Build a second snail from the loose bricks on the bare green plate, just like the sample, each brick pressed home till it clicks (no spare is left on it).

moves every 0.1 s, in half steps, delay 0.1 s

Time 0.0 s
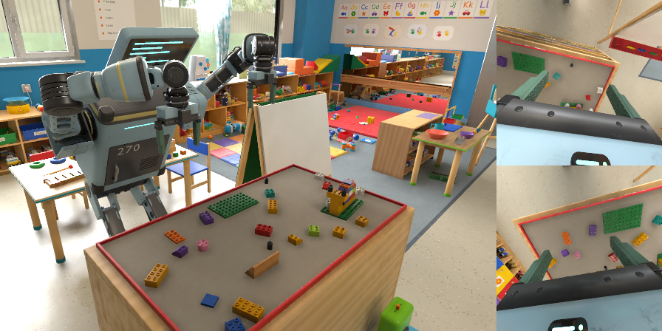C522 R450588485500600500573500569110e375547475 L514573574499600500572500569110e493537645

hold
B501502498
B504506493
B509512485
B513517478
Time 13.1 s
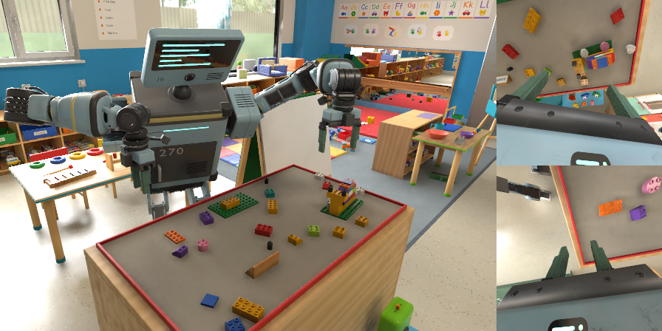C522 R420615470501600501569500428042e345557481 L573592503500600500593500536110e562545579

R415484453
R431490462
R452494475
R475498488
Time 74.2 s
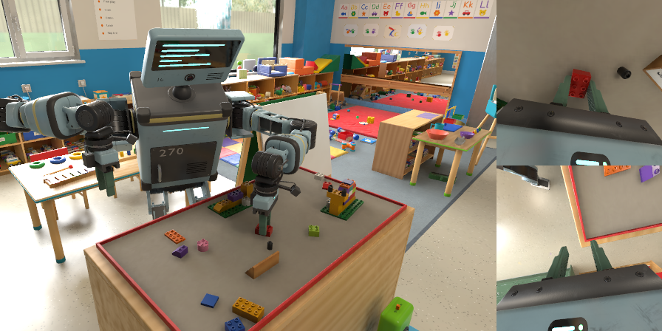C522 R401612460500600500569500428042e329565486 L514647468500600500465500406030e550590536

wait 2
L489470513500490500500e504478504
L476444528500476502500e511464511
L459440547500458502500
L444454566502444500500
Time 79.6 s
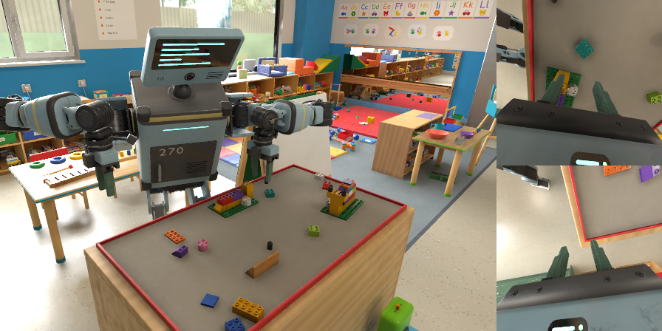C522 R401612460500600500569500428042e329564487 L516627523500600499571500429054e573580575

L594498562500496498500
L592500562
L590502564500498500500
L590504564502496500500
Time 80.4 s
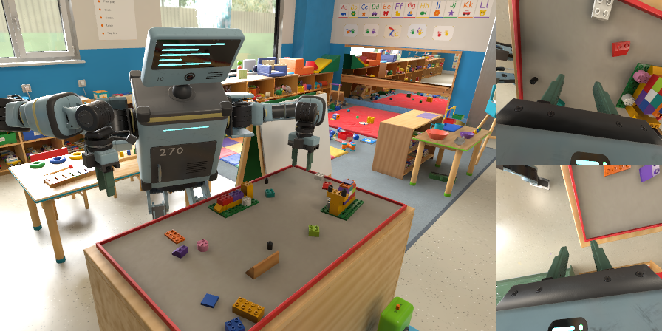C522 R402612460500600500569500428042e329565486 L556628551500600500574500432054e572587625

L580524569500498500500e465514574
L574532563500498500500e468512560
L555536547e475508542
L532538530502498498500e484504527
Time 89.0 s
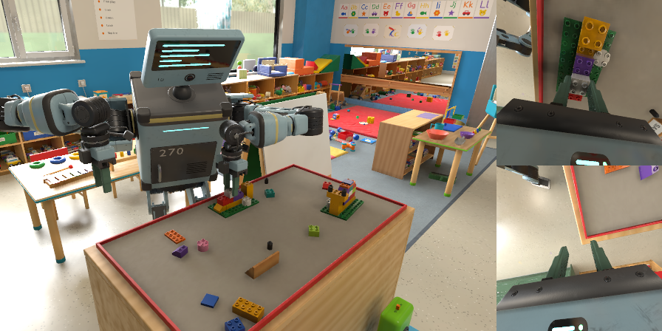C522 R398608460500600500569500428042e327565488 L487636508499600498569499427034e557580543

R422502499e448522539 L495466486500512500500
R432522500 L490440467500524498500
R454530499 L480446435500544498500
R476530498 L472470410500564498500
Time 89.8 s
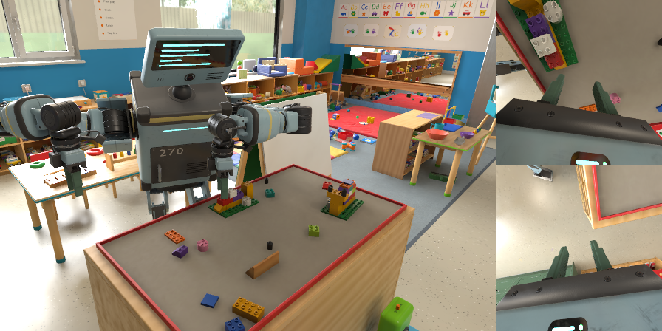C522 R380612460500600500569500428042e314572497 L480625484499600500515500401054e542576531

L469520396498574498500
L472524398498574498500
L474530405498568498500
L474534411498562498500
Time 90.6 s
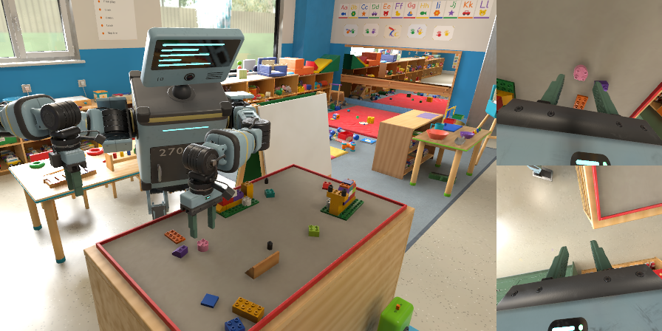C522 R380612460500600500569500428042e314572497 L469636448499600501431500428054e506585515

hold
hold
L502518500
L504536502500498500500
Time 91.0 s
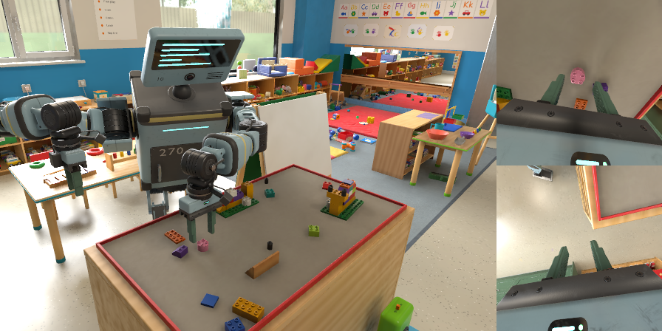C522 R380612460500600500569500428042e314572497 L469638447500600500429500430054e505586515

L504542504
L502534502e506510502
L500520500
hold
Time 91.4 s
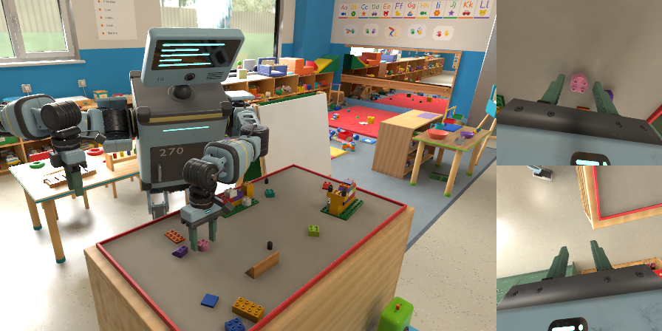C522 R380612460500600500569500428042e314572497 L469646447500600500429500429054e506589515

hold
L500500500500500500460
L500500500500500500460
L500500500500500500460
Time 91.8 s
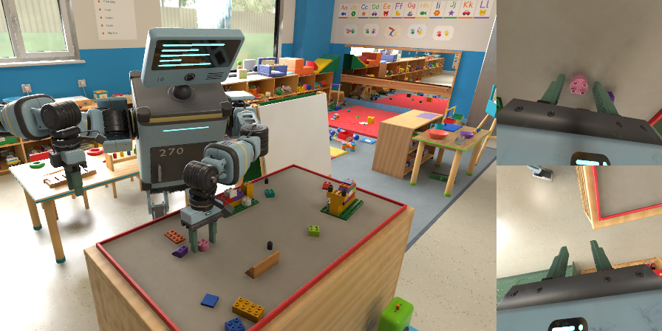C522 R380612460500600500569500428042e314572497 L469647447500600500429500429042e506589515

L500500500500500500465
hold
hold
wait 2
L507470518
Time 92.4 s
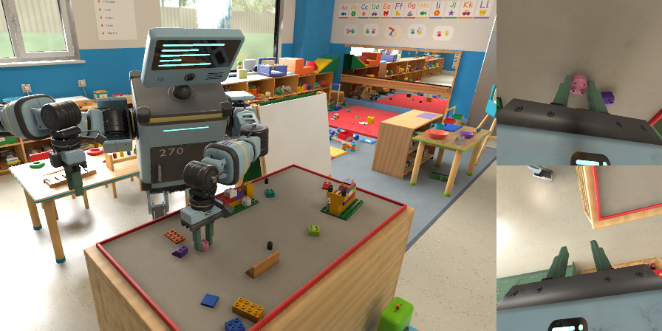C522 R380612460500600500569500428042e314572497 L469647447500600500429500429030e506589515

L514444537
L526442562
L533460582502502502500
L538474594e601482540
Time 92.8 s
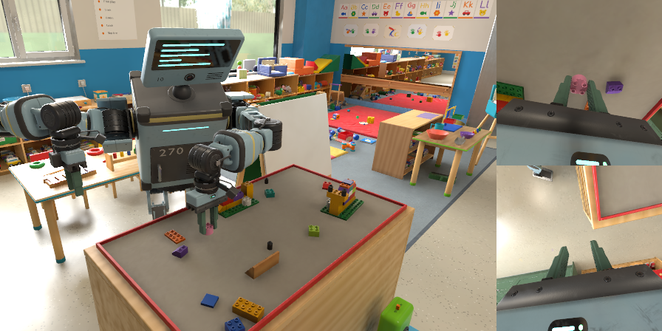C522 R380612460500600500569500428042e314572497 L473637457500600499429500429030e517585517

L538484600502502500500
L540492602502502500500
L540502602
L538516596502502502500
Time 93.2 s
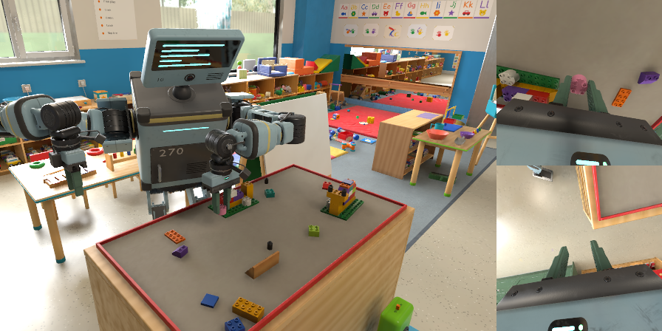C522 R380612460500600500569500428042e314572497 L482634478500600499428500430030e538582527

L535528586e561510550
L524534561502502500500
L512534531
L503522510
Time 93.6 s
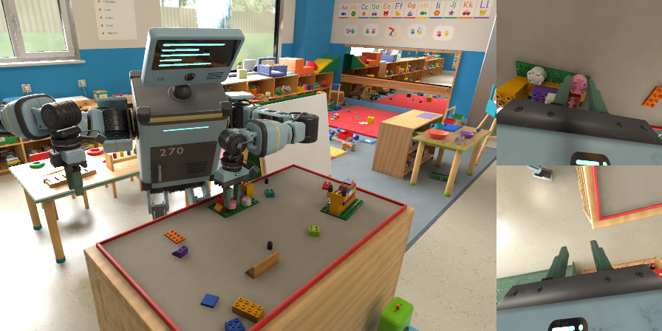C522 R380612460500600500569500428042e314572497 L488640494500600500427500431030e552584538

L500508502
L500500500
hold
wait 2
L496504502
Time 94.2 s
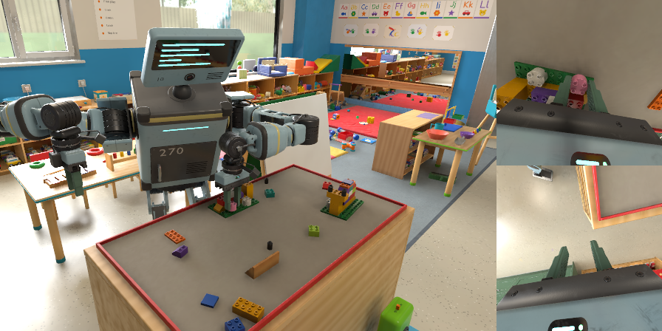C522 R380612460500600500569500428042e314572497 L488641494500600500427500431030e552586538

L494506506
L493508510
L491508509
L494506506
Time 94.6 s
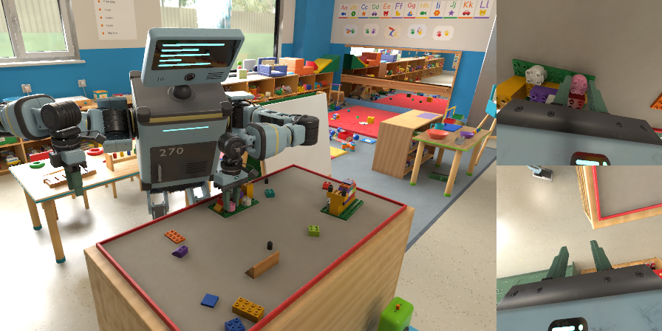C522 R380612460500600500569500428042e314572497 L487643496500600500427500431030e552587538

L498506502
L500506500
L500508500
L500512500
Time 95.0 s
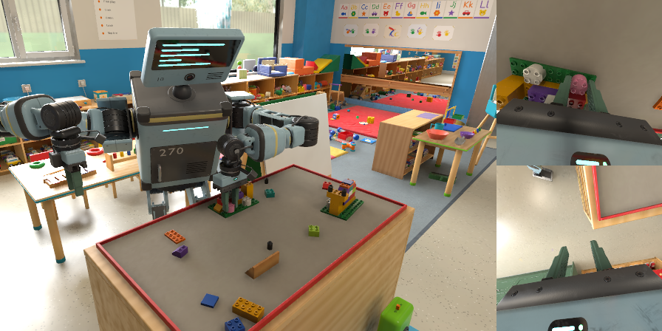C522 R380612460500600500569500428042e314572497 L487644496500600500427500431030e552587538

L500516500
L500524500
L500526500
L500526500
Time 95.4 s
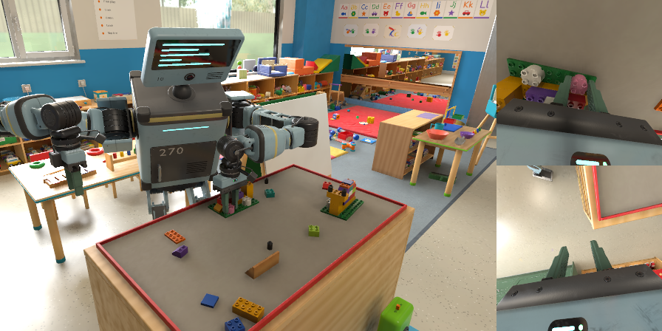C522 R380612460500600500569500428042e315572497 L487645496500600500427500431030e552588538

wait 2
L500514500
L500504500500500500512
L500502500
hold
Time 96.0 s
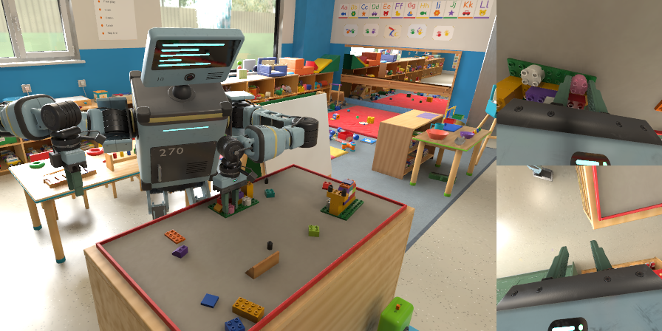C522 R380612460500600500569500428042e314572497 L487645496500600500427500431034e552588538

L500498500
L502492498500500500512
L512466493500496500500
L527442488500492500500
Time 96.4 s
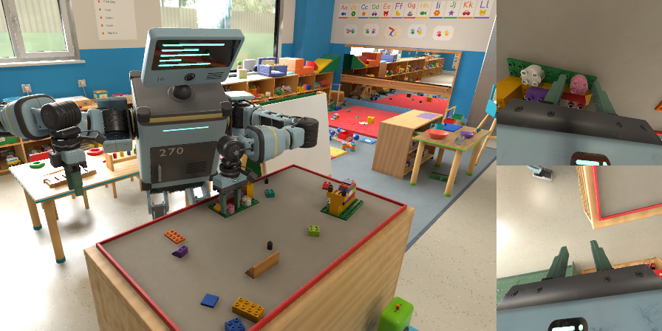C522 R380612460500600500569500428042e314572497 L487645496500600500427500431054e552588538

L553442479500486500500e519464523
L576458467500480500500
L592472460500476500500
L596482458500474500500
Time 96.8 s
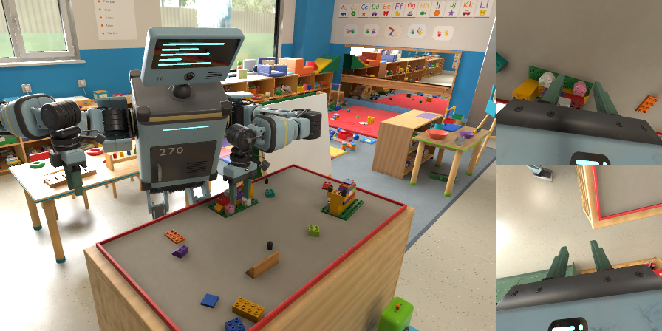C522 R380612460500600500569500428042e314571498 L497634491500600500435500424054e556582542

L594486458500474500500
L594492458500474500500
L596496458500474498500
L596500458500474498500e504498506
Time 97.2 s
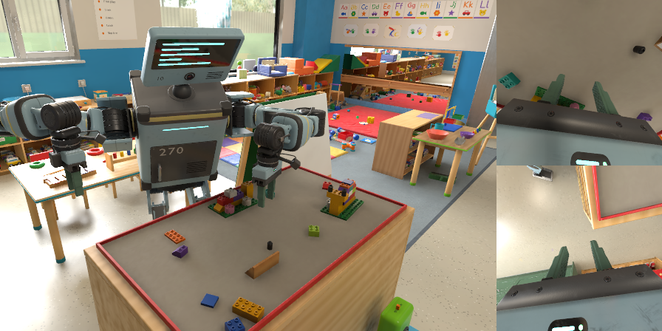C522 R380612460500600500569500428042e314572498 L518630482500600500451500413054e560582547

L596504458500474500500e502498504
L594508460500474500500e498504498
L590516460498474498500e493506490
L582526463498478498500e489508483
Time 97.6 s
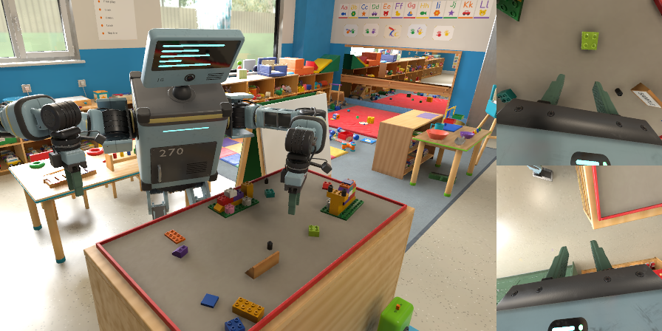C522 R380612460500600500569500428042e314572497 L539631473499600501469500405054e560582547

L560534474500484498500
L535532484500490500500
L514522493
hold
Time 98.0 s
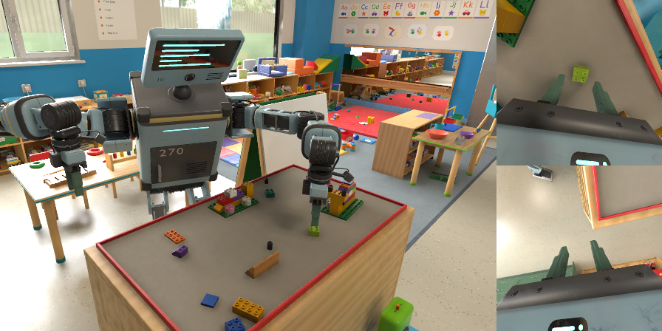C522 R380612460500600500569500428042e315572497 L552637468500600501482500402054e558585544

hold
hold
hold
hold
L500518500500496500500
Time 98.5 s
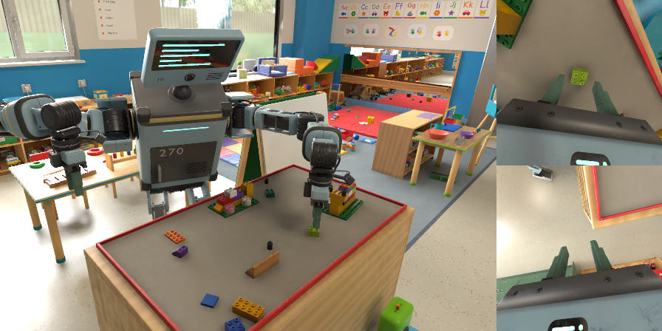C522 R380612460500600500569500428042e315572497 L552638467500600500482500402054e558585544

L500536500500494500500
L500542500
L500532498500498498500
L500518500
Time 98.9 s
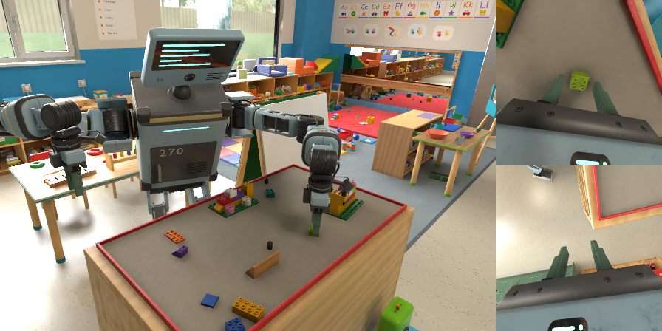C522 R380612460500600500569500428042e315572497 L552644467500600500484500401054e558588544

hold
hold
L500500500500500502460
L500500500500500500460
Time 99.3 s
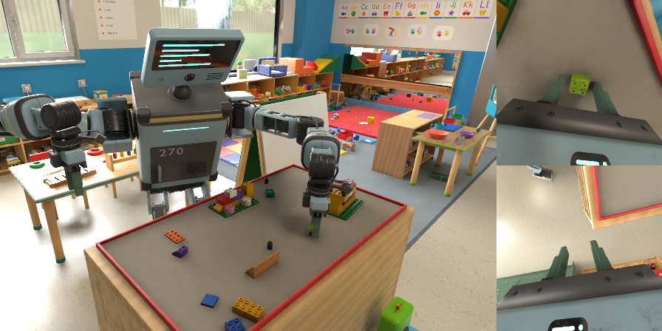C522 R380612460500600500569500428042e315572497 L552646467500600500485500401054e558589544

L500500500500500500460
L500500500500500500469
hold
hold
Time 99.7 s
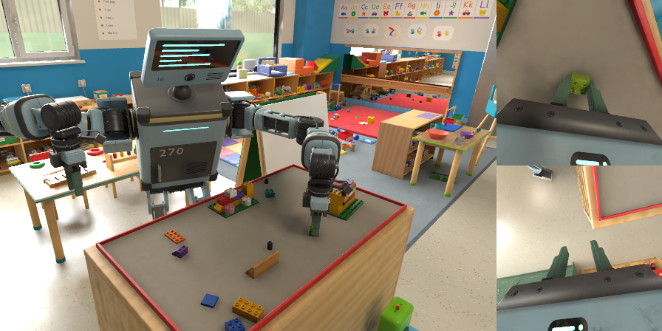C522 R380612460500600500569500428042e315572497 L552646467500600500485500401030e558589544

L484474507500494500500
L467448516500488500500
L444442528500480500500e513470519
L426454537500474502500e513472519
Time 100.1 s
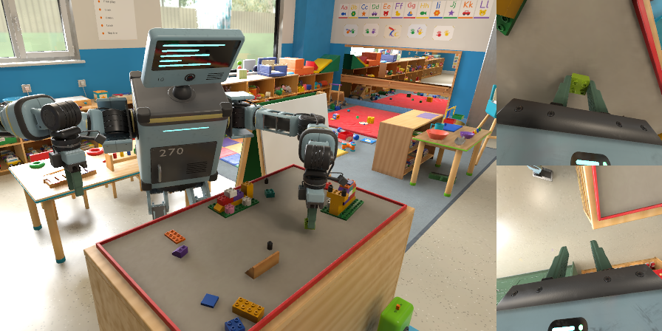C522 R380612460500600500569500428042e315572497 L548639469500600500491500400030e559587546

L418462541500470502500
L415466543500468502500
L413472544502468500500
L413476544502468500500
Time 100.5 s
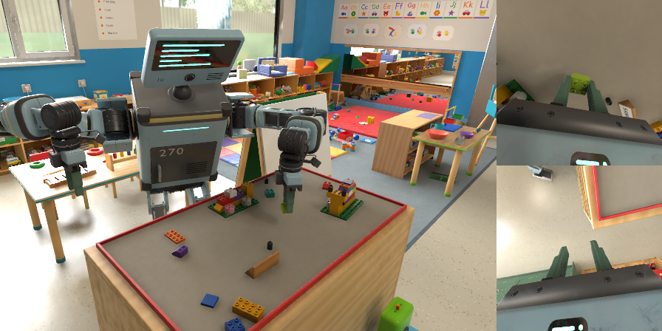C522 R380612460500600500569500428042e315572497 L530631479500600499514499401030e561582549

L411478544500468502500
L411480546500468502500e489480489
L411482546502468502500
L411486544502466502500
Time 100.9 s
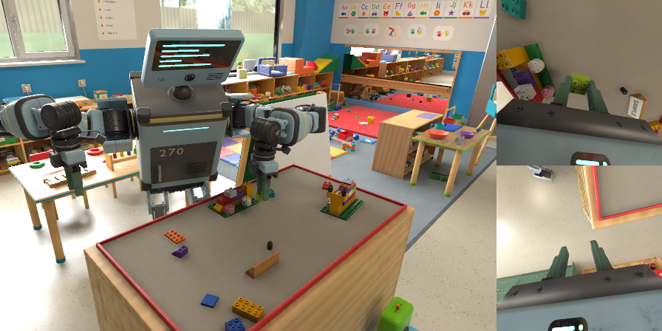C522 R380612460500600500569500428042e315572497 L511627488501600499537499407030e560579548

L409490544502466502500
L411494544500466502500
L415500543500468502500e470482472
L424508539500472500500
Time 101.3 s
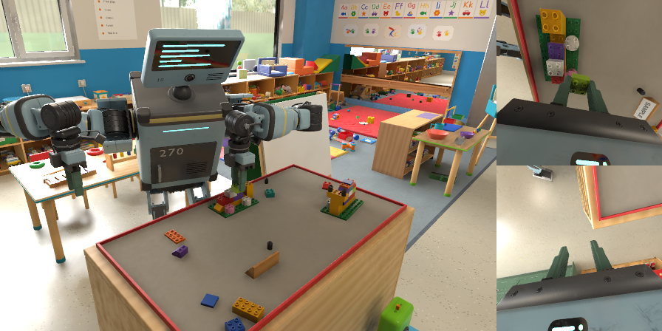C522 R380612460500600500569500428042e315572497 L491625498500600500559500419030e556576543

L448516527502482500500
L471520514502490502500
L490512505500494502500
L498504500
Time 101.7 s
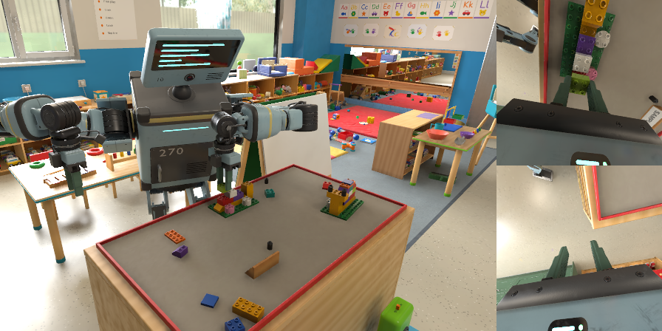C522 R380612460500600500569500428042e315572497 L481628503500600500568500427030e551575538

L500500500
hold
hold
L500504498
L500508498
